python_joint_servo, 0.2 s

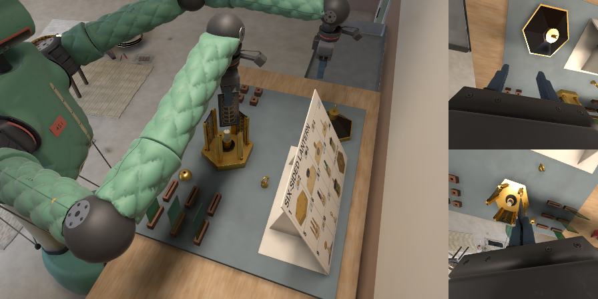R joints 113 37 -87 103 -69 101 -122, 714 -95 300, 0 0 -100, 18 -98 0, 3. L joints 110 19 -109 51 112 -92 10, 1030 167 209, 0 0 -100, -34 -94 0, 58. Torso joints 490. Base. Camera 739 -818 918, -4 66 -75, 100 2 -3
right.servo_j([1.976, 0.640, -1.525, 1.789, -1.197, 1.766, -2.125])
right.gripper.move(0.003)
left.servo_j([1.925, 0.326, -1.905, 0.888, 1.958, -1.611, 0.170])
left.gripper.move(0.058)
torso.move(0.490)
base.move(0.000, 0.000, 0.000)

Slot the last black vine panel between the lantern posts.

right.servo_j([1.957, 0.646, -1.530, 1.809, -1.214, 1.749, -2.118])
right.gripper.move(0.000)
left.servo_j([1.924, 0.325, -1.905, 0.887, 1.958, -1.611, 0.170])
